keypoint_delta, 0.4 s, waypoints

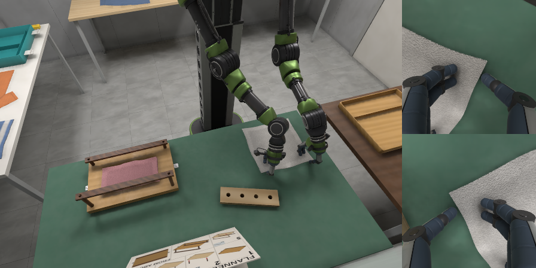R 278 953 506, -1 100 5, 8 -5 100, 37, tips 0 -28 145, 12 27 146, -12 26 147. L 472 954 555, -1 100 5, 51 5 -86, 38, tips 0 28 145, 12 -27 147, -12 -27 146. Base. Camera 1773, -3 80 60, 100 4 0

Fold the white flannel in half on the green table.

R501503500500500504499500495t500502500i500498500m500498500 L499502501499500502504501495t500498500i500502500m500502500 B500500500
